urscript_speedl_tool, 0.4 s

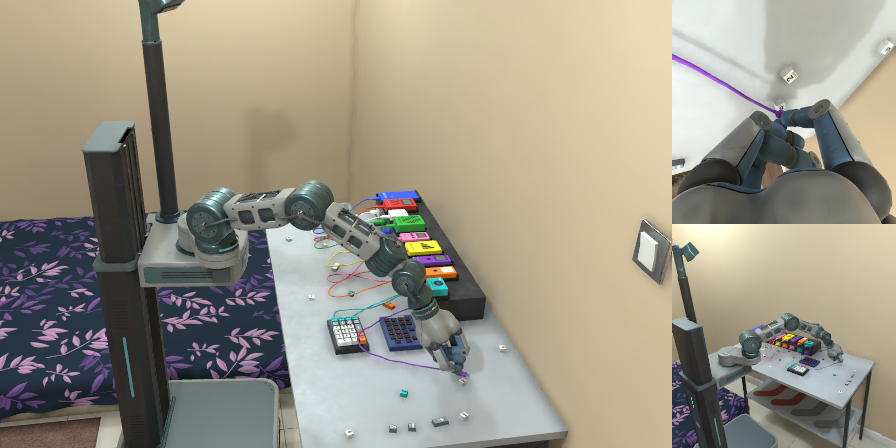R 315 1070 1313, 49 85 -20, 78 -53 -32, 0, tips 0 21 128, 7 0 152, 0 -19 95, -8 0 151. Base. Camera 1115, 1 46 89, 100 -2 0

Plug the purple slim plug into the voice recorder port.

speedl(in_tool([-0.001, 0.017, -0.005, 0.00, -0.02, 0.04]), a=5)
rq_move(255)
set_thumb([0.000, 0.000, 0.000])
set_index([0.000, 0.000, 0.000])
set_middle([0.000, 0.000, 0.000])
set_ring([0.000, 0.000, 0.000])
set_base([0.000, 0.000, 0.000])
